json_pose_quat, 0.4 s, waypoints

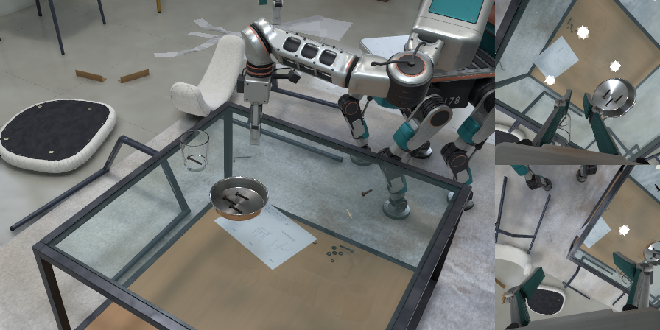R 608 18 732, 0 0 -100, 0 100 0, 144. L 716 337 540, 2 1 -100, 33 94 1, 28. Camera 996 1436 1306, -18 -77 -61, -98 22 2
{"right": {"position": [0.608, 0.018, 0.732], "rotation": [0.001, 0.000, 1.000, 0.002], "gripper": 0.144}, "left": {"position": [0.716, 0.337, 0.540], "rotation": [0.009, 0.166, 0.986, 0.005], "gripper": 0.028}}

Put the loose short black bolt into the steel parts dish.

{"right": {"rotation": [0.001, 0.000, 1.000, 0.001]}, "left": {"position": [0.564, 0.414, 0.505], "rotation": [0.002, -0.086, 0.996, 0.001]}}
